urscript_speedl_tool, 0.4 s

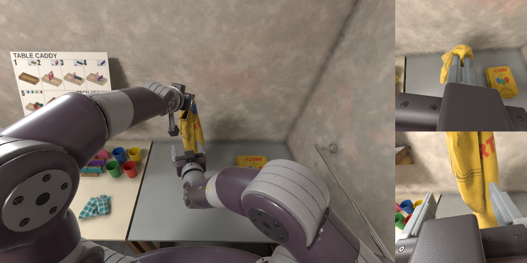R -41 502 432, -18 22 96, 98 -1 19, 85. L -40 342 507, 22 56 80, 96 1 -27, 4. Base. Camera 1663, 0 69 72, 100 0 0

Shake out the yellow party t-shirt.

speedl(in_tool([0.005, 0.008, 0.074, -0.31, -0.08, 0.08]), a=5) # right
rq_move(65) # right
speedl(in_tool([0.000, 0.001, 0.000, 0.00, 0.00, 0.00]), a=5) # left
rq_move(255) # left
set_base([0.000, 0.000, 0.000])
